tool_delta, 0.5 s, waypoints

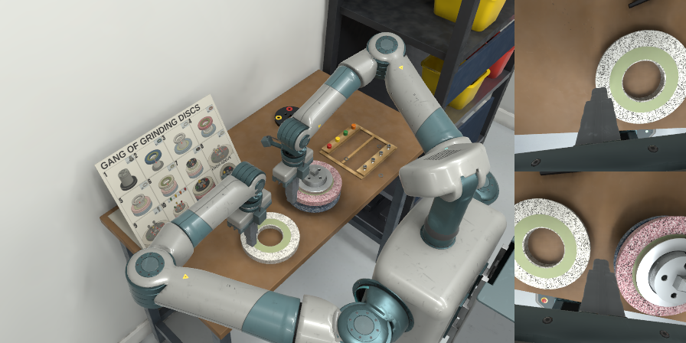R 81 1185 991, 1 100 1, 64 -1 77, 0. L -39 1199 848, 1 100 0, 63 -1 78, 0. Base. Camera 1275, -1 73 68, 100 2 0

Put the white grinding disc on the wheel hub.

R499496535501500500501 L498475521500500503500 B500500500
